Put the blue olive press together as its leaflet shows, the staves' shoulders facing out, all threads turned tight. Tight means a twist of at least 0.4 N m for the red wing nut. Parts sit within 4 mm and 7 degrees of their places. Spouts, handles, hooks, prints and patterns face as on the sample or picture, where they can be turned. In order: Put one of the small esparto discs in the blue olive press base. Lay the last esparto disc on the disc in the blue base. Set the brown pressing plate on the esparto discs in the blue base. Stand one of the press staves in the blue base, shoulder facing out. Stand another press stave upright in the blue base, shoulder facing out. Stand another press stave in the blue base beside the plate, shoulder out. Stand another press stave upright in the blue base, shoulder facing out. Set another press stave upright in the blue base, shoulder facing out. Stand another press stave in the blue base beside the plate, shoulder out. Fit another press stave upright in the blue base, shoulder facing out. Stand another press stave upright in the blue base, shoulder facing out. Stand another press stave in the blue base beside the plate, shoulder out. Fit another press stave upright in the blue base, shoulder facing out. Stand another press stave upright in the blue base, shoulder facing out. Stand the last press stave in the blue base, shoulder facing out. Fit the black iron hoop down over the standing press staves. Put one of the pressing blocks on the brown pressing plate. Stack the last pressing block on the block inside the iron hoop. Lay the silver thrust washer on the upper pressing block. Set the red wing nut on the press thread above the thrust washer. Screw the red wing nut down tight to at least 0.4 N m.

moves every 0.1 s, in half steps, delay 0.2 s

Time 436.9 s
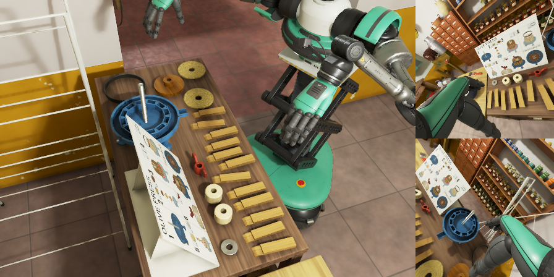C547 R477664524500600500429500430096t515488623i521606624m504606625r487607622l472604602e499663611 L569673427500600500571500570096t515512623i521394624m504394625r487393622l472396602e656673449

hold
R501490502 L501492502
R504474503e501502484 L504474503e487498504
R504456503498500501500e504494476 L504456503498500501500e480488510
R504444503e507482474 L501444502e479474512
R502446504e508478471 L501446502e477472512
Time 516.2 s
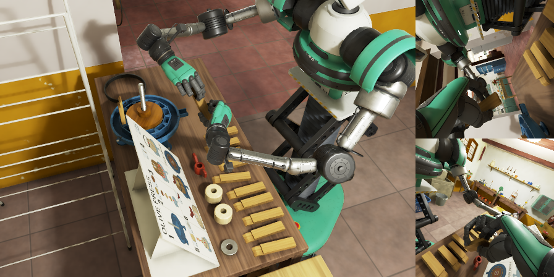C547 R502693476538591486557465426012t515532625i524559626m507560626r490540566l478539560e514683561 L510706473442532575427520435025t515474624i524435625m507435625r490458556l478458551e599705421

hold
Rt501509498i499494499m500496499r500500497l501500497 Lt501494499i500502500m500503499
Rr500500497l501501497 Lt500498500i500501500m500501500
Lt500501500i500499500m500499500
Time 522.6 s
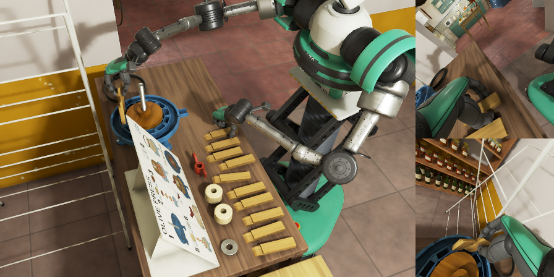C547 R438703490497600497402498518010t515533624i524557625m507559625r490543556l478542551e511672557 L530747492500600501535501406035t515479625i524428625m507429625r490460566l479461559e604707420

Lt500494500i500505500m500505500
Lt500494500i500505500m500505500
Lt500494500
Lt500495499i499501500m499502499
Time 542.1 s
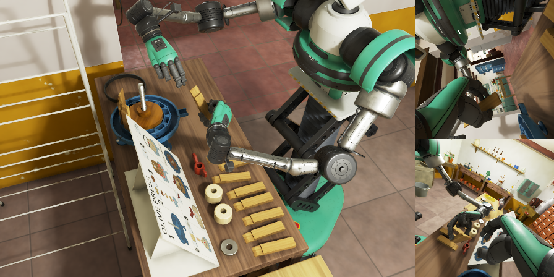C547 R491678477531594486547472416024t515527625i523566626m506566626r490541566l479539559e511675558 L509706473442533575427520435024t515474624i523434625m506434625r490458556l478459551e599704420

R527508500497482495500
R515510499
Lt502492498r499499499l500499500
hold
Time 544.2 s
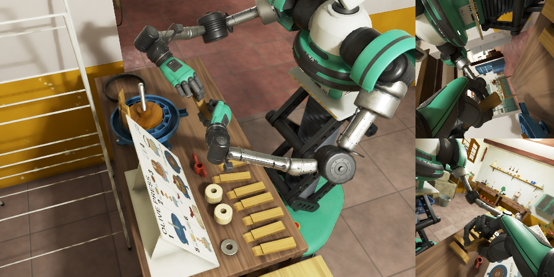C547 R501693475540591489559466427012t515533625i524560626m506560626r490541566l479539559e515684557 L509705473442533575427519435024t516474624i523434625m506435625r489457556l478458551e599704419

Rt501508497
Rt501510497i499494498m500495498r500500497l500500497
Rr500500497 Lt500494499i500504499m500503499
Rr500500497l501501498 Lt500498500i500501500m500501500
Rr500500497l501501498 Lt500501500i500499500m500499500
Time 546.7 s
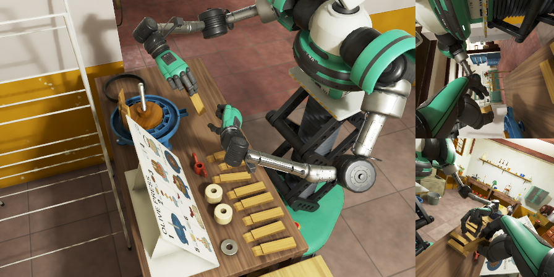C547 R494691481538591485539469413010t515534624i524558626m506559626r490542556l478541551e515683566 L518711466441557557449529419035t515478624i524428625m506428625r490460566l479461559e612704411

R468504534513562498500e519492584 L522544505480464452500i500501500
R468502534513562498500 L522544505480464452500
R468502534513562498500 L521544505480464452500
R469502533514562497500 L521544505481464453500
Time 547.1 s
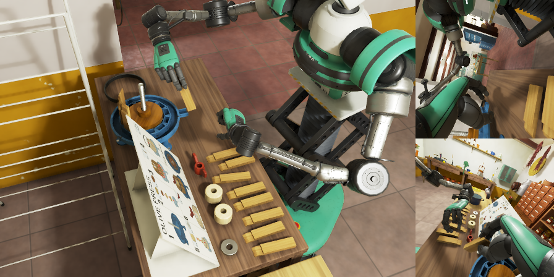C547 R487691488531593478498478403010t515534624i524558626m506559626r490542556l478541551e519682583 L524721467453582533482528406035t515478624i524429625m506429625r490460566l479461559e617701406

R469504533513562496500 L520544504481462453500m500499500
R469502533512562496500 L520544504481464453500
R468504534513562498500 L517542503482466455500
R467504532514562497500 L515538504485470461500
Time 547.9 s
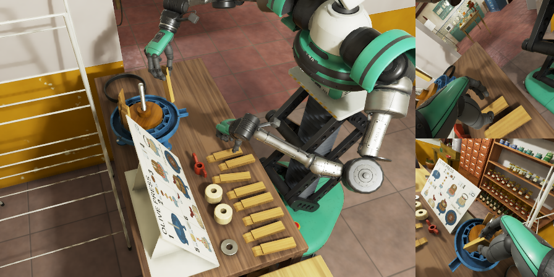C547 R473693502512596476421495439010t515534624i524558626m506559626r490542556l478541551e525674599 L532738467499600501533501406035t515478624i524429625m506428625r490460566l479461559e612699406

R457502503513562496500 L500500500500500500500
R453502494514562497500
R452504488514562497500
R451504486514562497500
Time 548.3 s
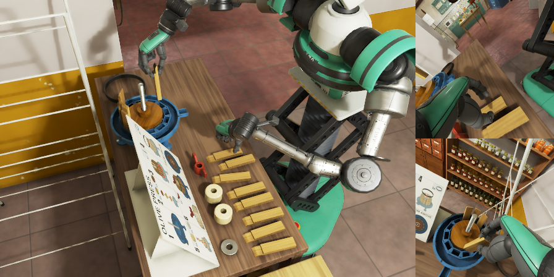C547 R464693503505598481402501479010t515534624i524558626m506559626r490542556l478541551e520675591 L532738467500600500534500406035t515478624i524429625m506428625r490460566l479461559e612699406

R453502486514562497500
R453502486514562497500
R451504486514562497500
R453506486514562497500e480474401
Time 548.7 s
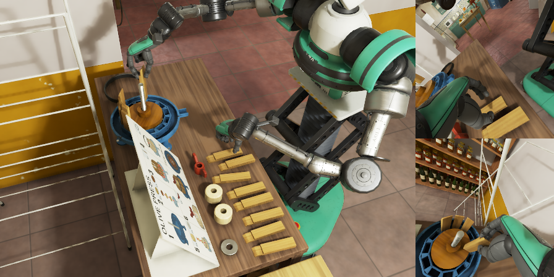C547 R453694501501599489403503524010t515534624i524558626m506559626r490542556l478541551e513675573 L532738467500600500534500406035t515478624i524429625m506428625r490460566l479461559e612699406

R458510487513554498500
R466514490511544499500
R479522493508528498500
R489524496504516498500
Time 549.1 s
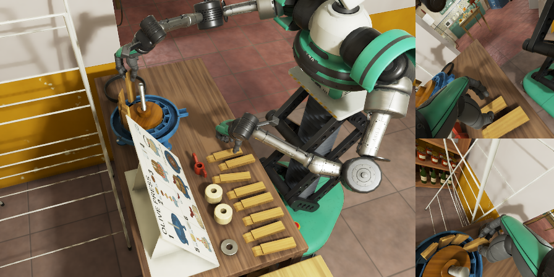C547 R444696499500600498419501559010t515534624i524558626m506559626r490542556l478541551e510671555 L532738467500600501534501406035t515478624i524429625m506428625r490460566l479461559e612699406

R496520497
R500514500
hold
hold
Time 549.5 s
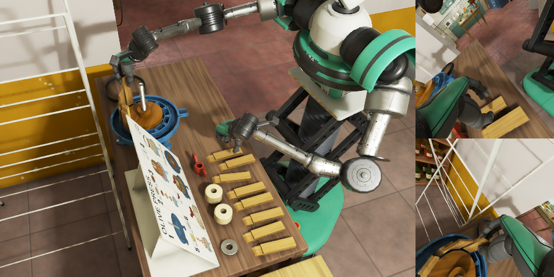C547 R443700499500600500424500565010t515534624i524558626m506559626r490542556l478541551e511671551 L532738467500600501534501406035t515478624i524429625m506428625r490460566l479461559e612699406

hold
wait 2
R500500500503500501500 L502504499
R500502500 L502508499
R502504499503502501500 L502516499
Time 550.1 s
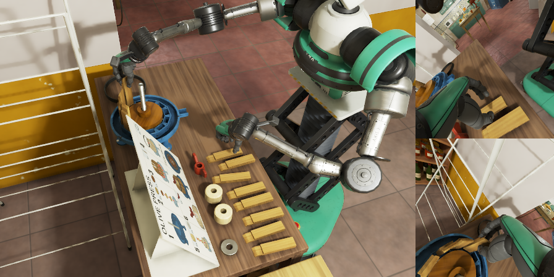C547 R443701499500600500423500564010t515534624i524558626m506559626r490542556l478541551e511671551 L532739467500600501534501406035t515478624i524429625m506428625r490460566l479461559e612699406

R502508499503502501500 L501524502
R500510500 L501528502
R501512502502500499500 L501526502
R501512502 L499520503
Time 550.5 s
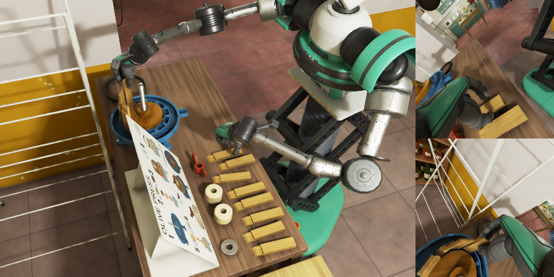C547 R443702499500600502424498565010t515534624i524558626m506559626r490542556l478541551e511672550 L532743467500600501534501406035t515478624i524429625m506428625r490460566l479461559e613700407

R500512500 L499516503
R500508500 L499510503
R500504500
hold
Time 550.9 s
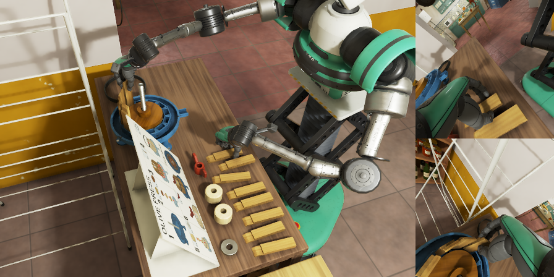C547 R443705499500600503424498565010t515534624i524558626m506559626r490542556l478541551e511673550 L532747467500600501534500406035t515478624i524429625m506428625r490460566l479461559e613701408

L501500502t500498500i500502500m500503500
Rm500495498r500501499 Lt500496500i500505500m500505500
Lt500496500m500505500
Lt500496500i500505500m500505500
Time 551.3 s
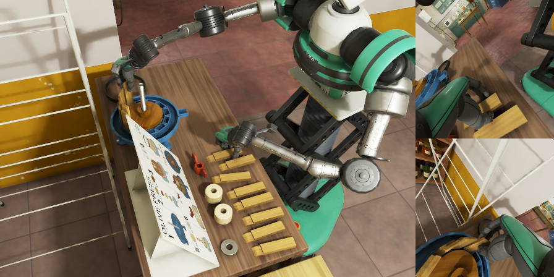C547 R443705499500600503424498565010t515534624i524558626m506559626r490542556l478541551e511673550 L532747468500600501534501406031t515477624i524431625m506430625r490460566l479461559e613701408

Lt500496500i500505500m500505500
Lt500499500i500501500m500501500
Lt500495499i500501499m500501499r500500499
Lt500491498i499503499m500503498r500500497l501500497
hold
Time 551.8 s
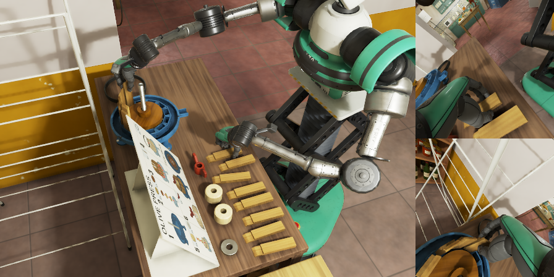C547 R443705499500600503424498565010t515534624i524558626m507559626r490543556l478541551e511673550 L532747468500600501534500406026t515475625i524434625m506434626r490460566l479461559e613701408

Lt501491498i499505499m500504499r500500497
Lr500500497l500500498
Ll500500498
Lr500500497l500500498
Lr500500497l500499498
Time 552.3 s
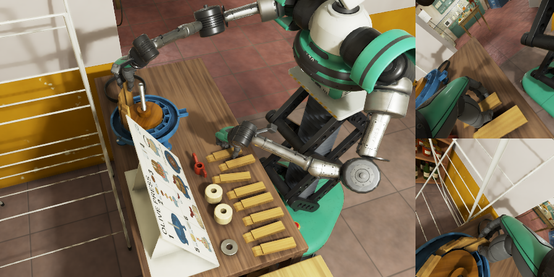C547 R443705499500600503424498565010t515534624i524558626m507559626r490543556l478541551e511673550 L532747468500600501534501406024t515474624i523435625m507435625r490460561l479461555e613701408

hold
Lr500499497l500499498
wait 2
R500504500 L500498500r499499499l500499499
R501508502 L500496500
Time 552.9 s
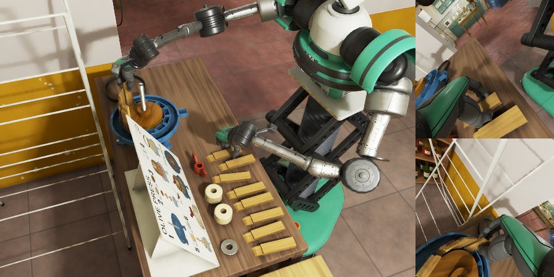C547 R443705499500600503424498565010t515534624i524558626m507559626r490543556l478541551e511673550 L532747468500600501534501406024t515474624i523435625m507435625r491459557l479460552e613701408

R501514502 L500492500
R501516502498500501500 L500488500r500498499
R500516500 L500484500
R500510500t501507498i499496499m500496498 L500478500
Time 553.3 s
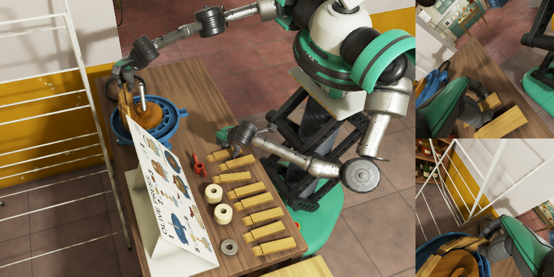C547 R443707499500600503424498565010t515534624i524558626m507559626r490543556l478541551e512674550 L532746468500600501534501406024t515474624i523435625m507435625r490458556l478459551e613701408

R500506500499498498500t500502500i500499500m500499500 L500474500502502504500
Rt500499500i500501500m500501500 L498470501504504507500
R502500499500500500500t500499500i500501500m500502500 L496470502503508510500
Rt500498500i500502500m500502500 L494470501504510512500
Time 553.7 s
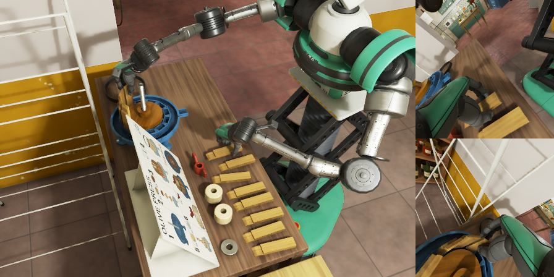C547 R443709499500600502424499564011t515533625i524559626m507559626r490543556l478541551e512675551 L532741468498600501533502406024t515474624i523435625m507435625r490457556l478459551e613700407

R500492500t500498500i500503500m500503500 L492472502507512514500
R501480502t500495500i500506500m500506500r500499501l500499501 L491472500509514518500
R500458500t500497500r500497503l501498503 L490474503509516522500
R502442499498496501500r500498506l500498505 L489476501510518524500
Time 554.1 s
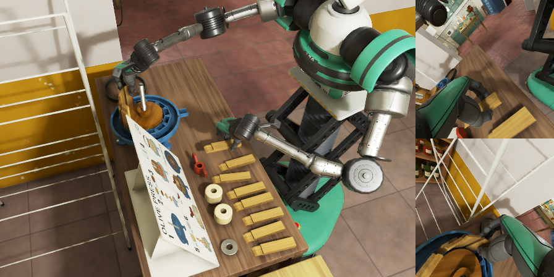C547 R443708499500600502424499565016t515530625i524561626m507562626r490543556l478541551e512674551 L530735468489599506525508404024t515474624i523435625m507435625r490457556l478459551e614699406

R505430497498488501500l500499503 L487478502510518524500
R511432499496480500500r500500503l500500502e492474524 L487478502510518524500
R520444495494464501500r500500502l501500502 L488480504510518524500
R528460493492452502500r500500502 L487480502510518524500
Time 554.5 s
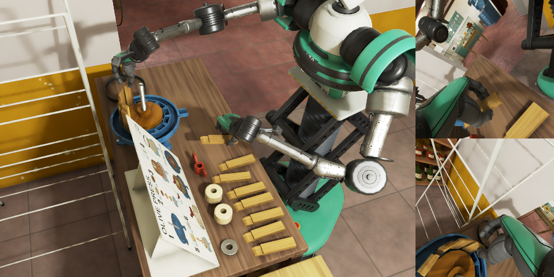C547 R443696498500600501420499560023t515528625i524566626m507566626r490540561l478539555e510670553 L527730469474595515510518402024t515474624i523435625m507435625r490457556l478459551e615700406

R537476489489442501500r500500502 L487478502509518522500
R540484487487438502500r500500502l500500502 L487478502509518522500
R542490486487438502500r500500502 L487480502510518524500
R542490486487438502500r500500502l500500502 L487480502510518524500
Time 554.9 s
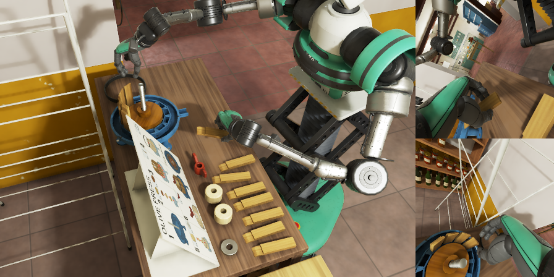C547 R449689496500600494404501528024t515528625i524566626m507566626r490540564l479539557e511672565 L524726469461588525494525403024t515474624i523435625m507435625r490457556l478459551e616701407

R541488484487436502500e513506558 L487478502510518524500
R539488485487436502500 L486480503510518524500e491504504
R539490485487436502500 L486480503510518524500e490504507
R539490485487436500500m500499500 L485480501510518524500
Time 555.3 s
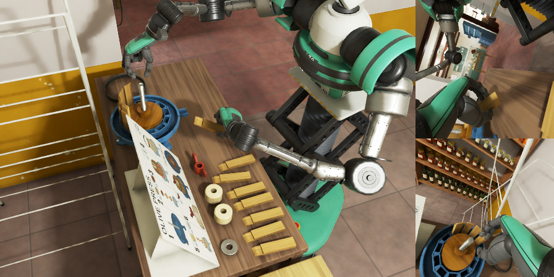C547 R458686493502599486401500483024t515528625i524566626m507566626r490540566l478539559e514673577 L521721470450578537477530407024t515474624i523435625m507435625r490457556l478459551e615703409

R539488485487436500500 L487480500510518524500
R539488485487436502500 L485480501509518522500
R539490485486438503500 L485480501509518522500
R539490485485438501500 L486480503510518524500
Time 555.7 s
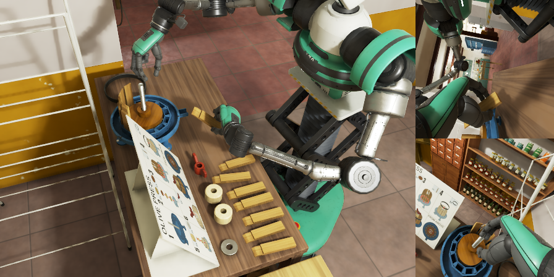C547 R467684489509598480419496441023t515528625i524566626m507566626r490540566l478539560e516675583 L517717471443566550460530414024t515474624i523435625m507435625r490457556l478459551e612704411

R537490484487436500500 L486480503510518524500
R539488483487436502500 L485480501510518524500
R539488483487436502500 L485480501509516522500
R539490483487436502500 L486482503508516521500
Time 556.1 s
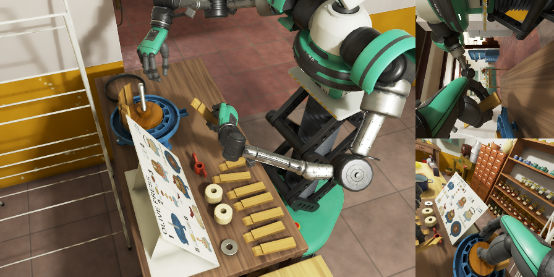C547 R475682486518596477453488412023t515528625i524566626m507565626r490540566l478539560e517677582 L514712472440551561444528422024t515474624i523435625m507435625r490457556l478459551e607705415

R539488483487436502500 L487484502507514519500
R539490483488438504500 L489486501506512517500
R539490483488438504500 L491488500505510515500
R540490482489436501500 L494490501505508511500
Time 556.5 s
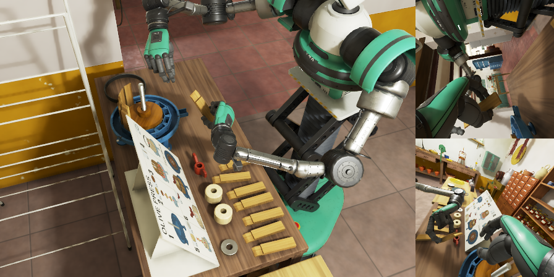C547 R484680482527594479497479402023t515528625i524566626m507565626r490540566l478539560e515679573 L511708472441539571432523430024t515474624i523435625m507435625r490457556l478459551e602704417

R540490482489438501500 L496494500504506507500
R539492483490442503500 L496496502
R533500486490452503500
R528508488494464501500
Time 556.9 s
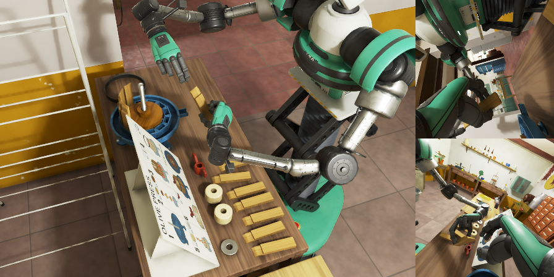C547 R492678479533593484539471413023t515528625i524566626m507565626r490540566l478539560e512678560 L510706473442532575427520435024t515474624i523435625m507435625r490457556l478459551e599704419

R519512493497480499500
R510510497
R504508498
hold
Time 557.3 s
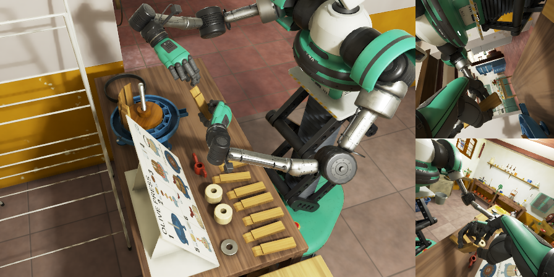C547 R497679477536593488558468425023t515528625i524566626m507565626r490540566l478539560e512678555 L510706473442532575427520435024t515474624i523435625m507435625r490457556l478459551e599704419

hold
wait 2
R501502502498498501500
R502508499
R504518498499496498500
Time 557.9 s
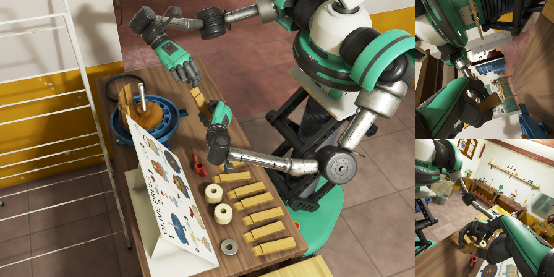C547 R498680477536593488558468425023t515528625i524566626m507565626r490540566l478539560e513678555 L510706473442532575427520435024t515474624i523435625m507435625r490457556l478459551e599704419

R507528496500496496500
R511534495
R513536496499498498500e506516508
R514534497e505514511
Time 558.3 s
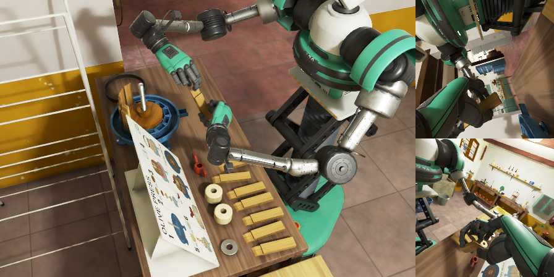C547 R499685476538592489559467426023t515528625i524566626m507565626r490540566l478539560e514681555 L510706473442532575427520435024t515474624i523435625m507435625r490457556l478459551e599704419

R513530498t500504500i500495500m500497500
R510522497t500506500i500493500m500494500
R505514497i500493500
R504506498t500505500m500495500
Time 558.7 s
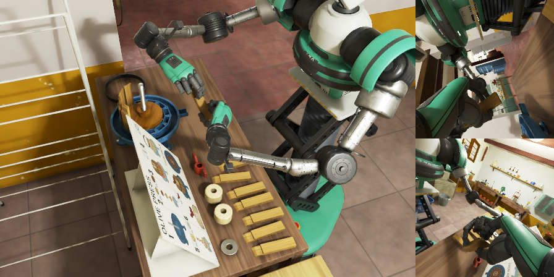C547 R501691475538592488559466427019t515530625i524564626m507564626r490540566l478539560e515684557 L510706473442532575427520435024t515474624i523435625m507435625r490457556l478459551e599703419

Rt501505499i499496499m499498499
Rt501509497i499495498m499497498r500500497l501500497
hold
Rt501510497i499493498m500495498r500500497
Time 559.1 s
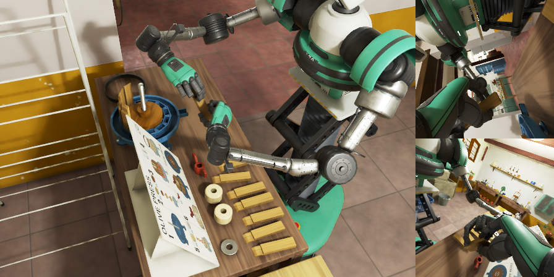C547 R502693475538592489559466427011t515533625i524559626m506560626r490540566l478539559e515685557 L510706473442532575427520435024t516474624i524434625m507435625r490457556l478459551e599704419

Rr500500497l501500497 Lt500494499i500503499
Lt500498500i500501500m500501500
Rm500496499r500500497 Lt500501500i500499500m500499500
Ri499494498r500500497l500500498 Lt500501500i500499500m500498500
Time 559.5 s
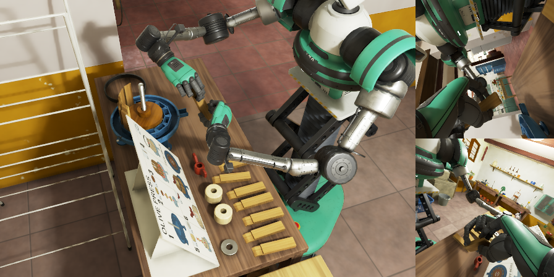C547 R502693475538592489559466427010t515534624i524558626m506559625r490540561l479539555e515685557 L510706473442532575427520435025t516474624i524434625m507435626r490457556l478459551e599703419

Lt500502500i500498500m500498500
Lt500502500i500497500m500497500
Rr500501498l500501498 Lt500505500i500494500m500493500r500501501l500501501
Lt500503500r500501502l501502503
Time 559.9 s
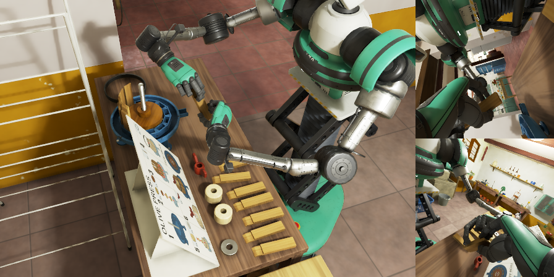C547 R502693475538592489559466427010t514534624i524558626m507559625r490540559l479539553e515685557 L510706473442532575427520435030t516476624i524432626m507432626r490457556l478459551e599703419

Lr500502506l501502505
Rr499501499l500501499 Lr500501504l500501503
Lr500501506l500500502
Lr500501505l500500502
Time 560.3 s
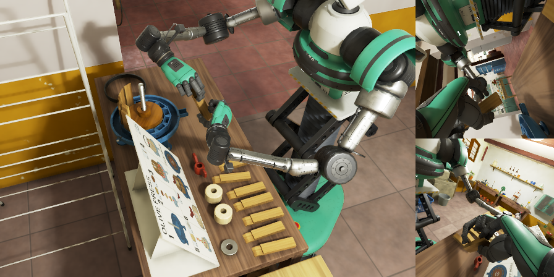C547 R502693475538592489559466427010t514534624i524558626m507559625r490541557l479540551e515685557 L510706473442532575427520435038t515479624i524427626m507426626r490459561l479461555e599703419

Rr500502499l500501500 L502498499r500502503
L505496493r500500502
L512496488r500500501l500500502
R496496504 L521494479499498498500
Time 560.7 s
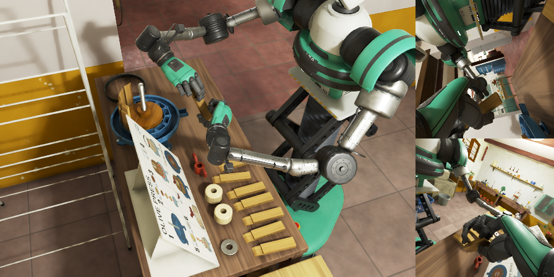C547 R502693475538592488559466427010t514534624i524558626m507559625r490543556l478542551e515685557 L510705472442532575427520435038t515480624i524427626m507426626r490460565l478461557e599703419

R489492505500502500500 L529494472496494493500
R471488505504510503500 L535502472494486483500l501500501e547498468
R453490503506520508500 L538516477490478471500
R431496496511534513500 L541530484485472461500
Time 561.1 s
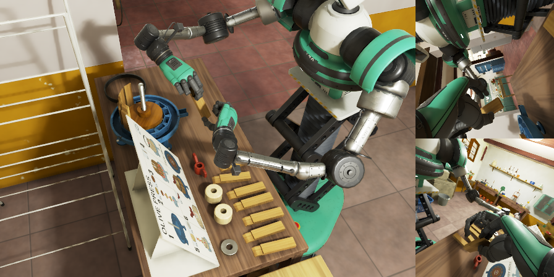C547 R499692476537592488557467425010t514534624i524558626m507559626r490543556l478542551e515683557 L515705467441538571431522431038t515480624i524427626m507426626r490460566l478461559e606704414

R416502488515548517500 L539540489482466455500
R406506482519556520500 L538542492481464453500
R400508478518558522500 L537542493481464453500
R399510476518560522500 L537542493482464451500
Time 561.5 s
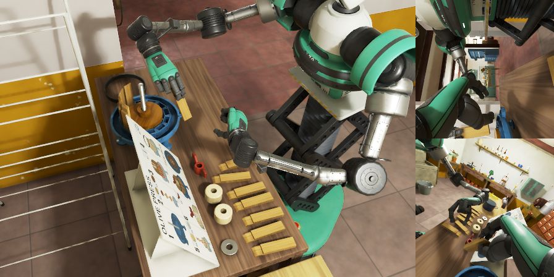C547 R482692474524596489535481408010t514534624i524558626m507559626r490543556l478542551e513678557 L523714464442563551458530415038t515480624i524427626m507426626r490460566l479461559e619702407

R401510476518560522500 L537544493482462451500
R413514478517552521500 L535544494480462452500
R428518480513544518500 L534544492481462453500
R451522486509530513500 L534544492483464453500
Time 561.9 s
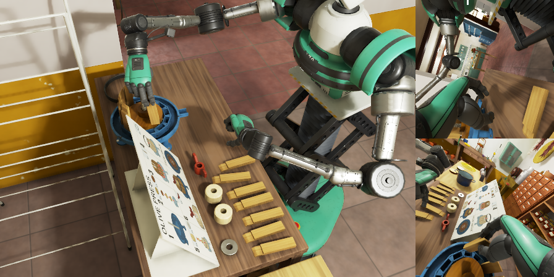C547 R461695470506600496497496400010t514534624i524558626m507559626r490543556l478542551e511672553 L532724461458587527492526404038t516480624i524427626m507426626r490460566l479461559e626698402

R471524492504518509500 L532544493483464453500
R489522496 L530542492482466455500
R496516500501502502500 L526538494485468461500
R500506500 L518526496488476472500
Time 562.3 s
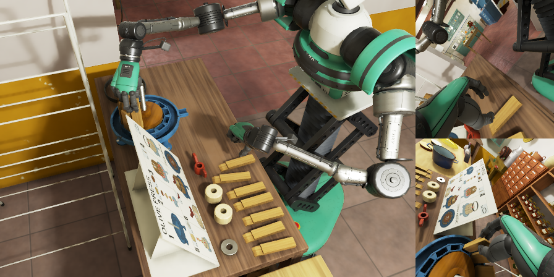C547 R454699468500600500482500402010t514534624i524558626m507559626r490543556l478542551e511672551 L539734459485599507524511403038t516479624i524427626m507426626r490460566l479461559e626696401

R502502499 L512516496493486481500
L506508499
hold
hold
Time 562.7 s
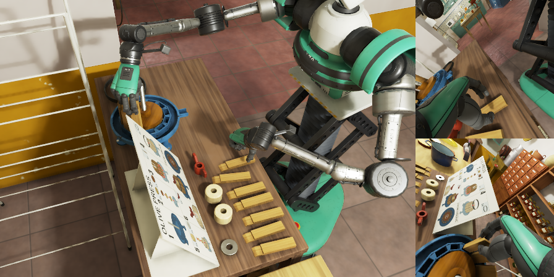C547 R454700468499600500482500402010t514534624i524558626m507559626r490543556l478542551e511673551 L543738458500600501536501407038t516479624i524427626m507426626r490460566l479461559e625696401

L500498500
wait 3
R501500502501500502500 L500504500
R501502502501502502500e498498510 L500508500
R502506499501502502500 L501516502499500498500e499500498
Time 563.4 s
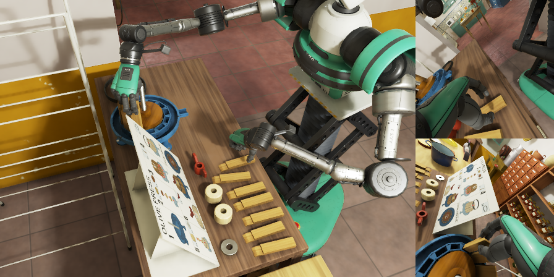C547 R454701468499600500482500402010t514534624i524558626m507559626r490543556l478542551e511673551 L543739458499600501536501407038t516479624i524427626m507426626r490460566l479461559e625696401

R502508499499502503500 L503522501
R500510500499502503500 L503526501
R501514502 L501526502
R502514499 L500520500
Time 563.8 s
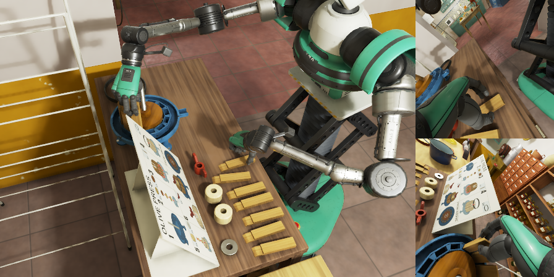C547 R454702468497600500481500402010t514534624i524558626m507559626r490543556l478542551e511673553 L543743458500600500536500407038t516479624i524427626m507426626r490460566l479461559e625696401

R500512500 L500516500
R500508500 L500510500
L501506502
hold
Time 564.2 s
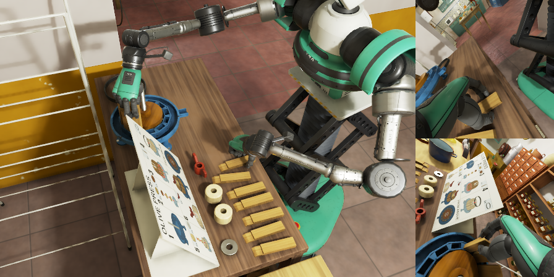C547 R454705468497600500481500402010t514534624i524558626m507559626r490543556l478542551e511674553 L543747458500600500536500407038t516479624i524427626m507426626r490460566l479461559e625698402

hold
Lt499497500i500503500m500503500
R500500500 Lt499492500i500509500m500509500
Lt500498500i500501500m500501500
Lt501494499i499503499m500503499r500500499l500500499
